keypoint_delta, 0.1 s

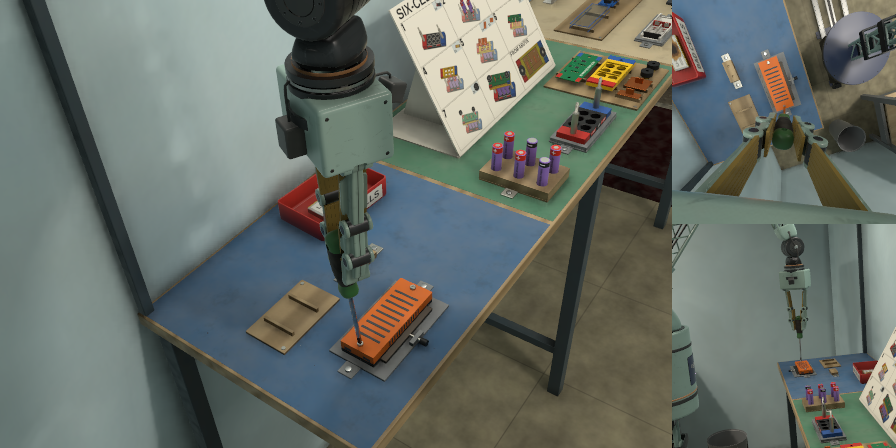R -34 576 644, 0 100 0, 41 0 -91, 30. Base. Camera 771, -5 63 77, 100 8 0

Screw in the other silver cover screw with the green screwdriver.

R500501499512499474488499529 B500500500
